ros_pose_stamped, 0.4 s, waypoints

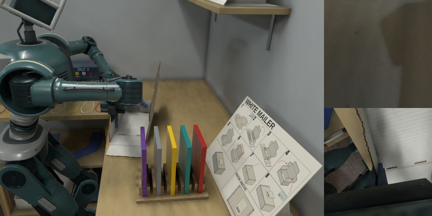R 310 49 38, 0 1 -100, 96 -28 0, 3. L 479 215 47, 76 -25 -60, 30 95 -1, 2. Base. Camera 294 -1061 664, 19 88 -44, 98 -20 2
right_pose: {position: {x: 0.3101, y: 0.0494, z: 0.0379}, orientation: {x: -0.801, y: -0.598, z: -0.006, w: 0.004}}
right_gripper: {position: 0.0025}
left_pose: {position: {x: 0.4794, y: 0.2153, z: 0.0475}, orientation: {x: 0.135, y: 0.884, z: -0.071, w: 0.441}}
left_gripper: {position: 0.0021}
base: {forward: 0.0000, left: 0.0000, turn_left: 0.000}

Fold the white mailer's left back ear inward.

right_pose: {position: {x: 0.3098, y: 0.0483, z: 0.0359}, orientation: {x: -0.805, y: -0.593, z: -0.006, w: 0.004}}
right_gripper: {position: 0.0000}
left_pose: {position: {x: 0.4775, y: 0.2186, z: 0.0409}, orientation: {x: 0.123, y: 0.835, z: -0.087, w: 0.530}}
left_gripper: {position: 0.0000}
base: {forward: -0.0001, left: -0.0002, turn_left: 0.000}
